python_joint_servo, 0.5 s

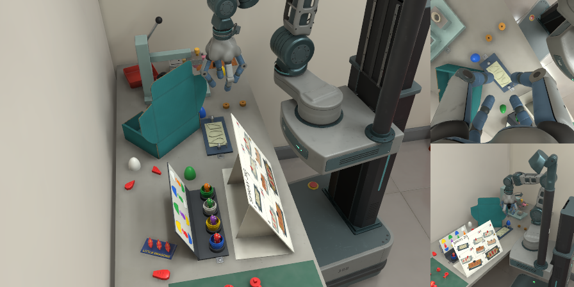R joints 80 -82 -17 126 0 70 -85, 332 -153 206, 1 0 -100, 4 100 0, 52, tips 0 -36 158, 36 0 158, 0 36 158, -36 0 157. Torso joints 484. Base. Camera 727 990 1026, -22 -71 -67, -94 33 -4
arm.servo_j([1.399, -1.435, -0.291, 2.201, -0.009, 1.220, -1.483])
arm.gripper.move(0.052)
arm.move_thumb(0.000, -0.036, 0.158)
arm.move_index(0.036, 0.000, 0.158)
arm.move_middle(0.000, 0.036, 0.158)
arm.move_ring(-0.036, 0.000, 0.157)
torso.move(0.484)
base.move(0.000, 0.000, 0.000)

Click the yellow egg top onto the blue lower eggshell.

arm.servo_j([1.779, -1.333, -0.254, 2.252, 0.011, 1.138, -1.659])
arm.gripper.move(0.053)
